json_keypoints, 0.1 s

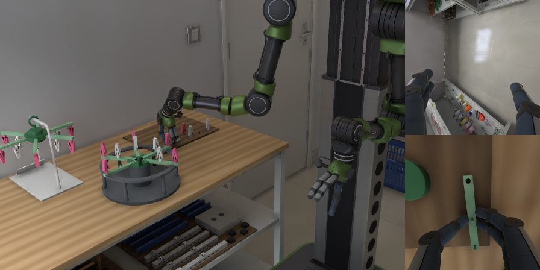R 315 -647 25, 0 -1 -100, -3 100 -1, 10, tips 0 -15 146, 12 13 146, -12 12 147. L 431 220 124, 71 1 -71, -71 0 -71, 126, tips 0 75 145, 12 -74 147, -12 -74 147. Base. Camera 1574 922 955, -62 -67 -41, -71 70 -5
{"right": {"points": [315.4, -646.5, 145.3, 315.7, -662.5, 25.4, 314.9, -632.5, 25.2], "thumb": [0.0, -14.5, 145.8], "index": [11.5, 12.5, 146.5], "middle": [-11.5, 12.5, 146.7]}, "left": {"points": [346.4, 219.5, 208.9, 379.6, 220.1, 72.4, 482.9, 220.2, 175.7], "thumb": [0.0, 75.2, 145.4], "index": [11.5, -74.1, 146.5], "middle": [-11.5, -74.1, 146.5]}, "base": [0.0, 0.0, 0.000]}

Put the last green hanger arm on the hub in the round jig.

{"right": {"points": [321.9, -641.7, 176.7, 322.5, -652.6, 56.8, 321.6, -632.6, 56.6], "thumb": [0.0, -7.9, 143.6], "index": [11.5, 8.7, 145.1], "middle": [-11.5, 8.2, 145.2]}, "left": {"points": [346.4, 219.6, 209.0, 379.7, 220.1, 72.5, 482.9, 220.2, 175.9]}, "base": [-0.1, 0.0, 0.000]}
